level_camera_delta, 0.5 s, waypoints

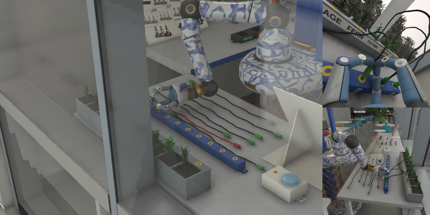R -83 941 1820, -93 3 -36, -36 -19 91, 2, tips 0 -14 131, 2 3 134, -9 6 133. Base. Camera 1013, -2 47 88, 100 5 0

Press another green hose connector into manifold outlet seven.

R517502505500499500498t500508495i486490487m511492490 B500500500
